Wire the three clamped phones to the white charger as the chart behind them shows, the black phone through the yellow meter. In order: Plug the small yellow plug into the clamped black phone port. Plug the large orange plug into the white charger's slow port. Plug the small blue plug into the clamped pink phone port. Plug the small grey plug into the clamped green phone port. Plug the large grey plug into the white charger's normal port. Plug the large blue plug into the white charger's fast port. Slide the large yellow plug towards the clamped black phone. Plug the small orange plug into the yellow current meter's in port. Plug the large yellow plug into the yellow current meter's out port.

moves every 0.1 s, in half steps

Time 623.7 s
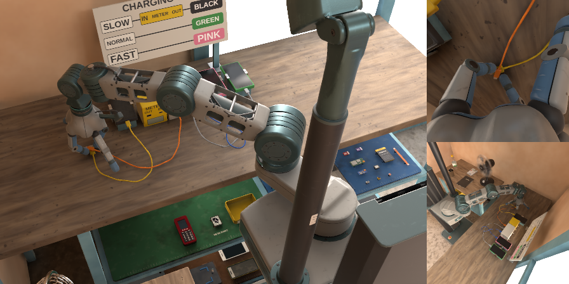C548 R411777496496600504428500430017t500482657i624500639m500518657r376500638e482701473

hold
hold
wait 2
R501500497500506500500t500498500m500503500
R501502497500512500500t500505500m500495500
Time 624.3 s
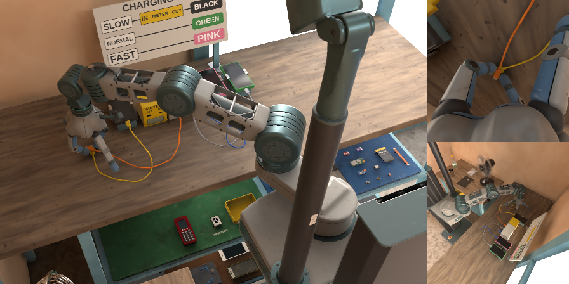C548 R411777496496600504428500431017t500482657i624500638m500518657r376500638e482701473

Rt500505500m500495500
R500502500500504500500
R500500500t500501499m500498499
Rt500503498i498500502m500495497r502500502
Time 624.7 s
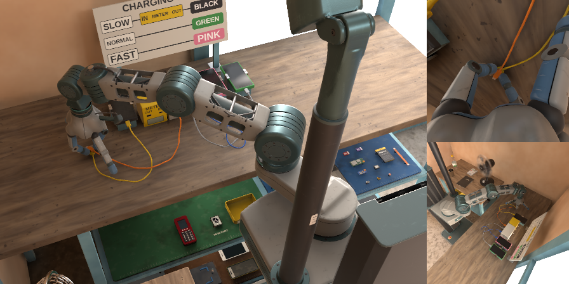C548 R411777496497600504424500435012t500485658i624500638m500515658r376500638e482701473

Ri496500503r504500504
Rt500504499i495500504m500495498r505500504
Ri495500504r504500504
Ri493500505r504500503
